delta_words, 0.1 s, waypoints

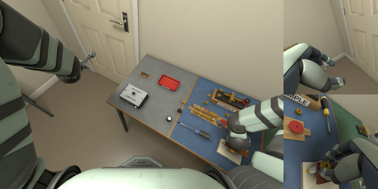R 448 662 139, -1 100 1, 98 0 22, 11, tips 12 26 104, 20 50 105, 5 50 105, -9 36 47. L -263 416 418, 19 83 53, 81 18 -56, 18, tips 13 -18 105, 13 -61 106, 6 -37 62, -9 -34 55. Base. Head 0 58. Camera 746, 0 85 53, 100 0 0

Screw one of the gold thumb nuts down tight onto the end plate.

R right 1 down 1 near 1 cw 19 close 11t502509497i498494498m500494498r500500500 L near 1 cw 1 open 1t500500500i500499500m500500500r500500500 B500500500 E499499
